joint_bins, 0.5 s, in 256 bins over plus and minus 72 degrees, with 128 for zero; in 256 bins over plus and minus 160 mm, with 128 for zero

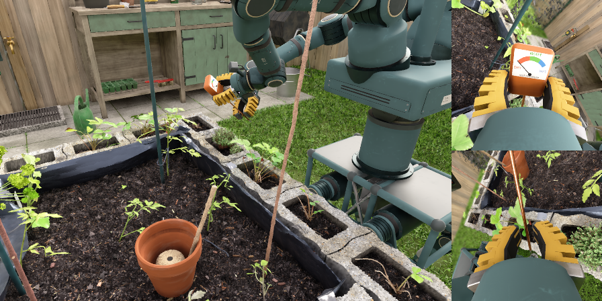R joints -9 112 51 58 -32 48 -63, 373 358 258, -55 61 -57, 83 38 -41, 22. L joints 90 60 38 140 -16 -82 -18, 375 459 359, 72 58 -39, 69 -52 50, 53. Torso joints 27. Camera -471 940 672, 75 -45 -48, -52 -86 0

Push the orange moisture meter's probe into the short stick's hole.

128 128 128 128 128 128 128 0 128 128 128 128 128 128 128 127 128
